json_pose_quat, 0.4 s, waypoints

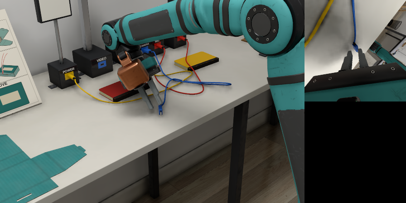R 678 25 31, -62 -7 -78, -50 -73 46, 19. Camera -159 626 600, 72 -51 -48, -59 -80 -3
{"arm": {"position": [0.678, 0.025, 0.031], "rotation": [0.153, 0.883, -0.332, -0.294], "gripper": 0.019}}

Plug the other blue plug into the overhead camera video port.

{"arm": {"position": [0.672, 0.020, 0.024], "rotation": [0.155, 0.883, -0.332, -0.294]}}
